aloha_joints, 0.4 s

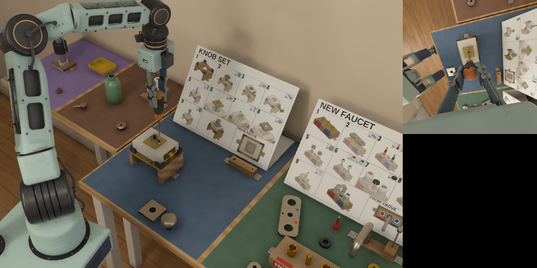R joints -46 35 -72 92 -146 -79 -110, 507 -20 1098, -2 2 -100, 98 -17 -2, 31. Torso joints 358. Base. Camera -475 -615 1963, 68 31 -66, 42 -91 1
[-0.809, 0.606, -1.255, 1.610, -2.548, -1.383, -1.918, 0.22, 0.358, 0.000, 0.000, 0.000]

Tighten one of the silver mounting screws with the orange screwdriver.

[-0.851, 0.773, -1.455, 1.608, -2.369, -1.485, -1.090, 0.00, 0.358, 0.000, 0.000, 0.000]
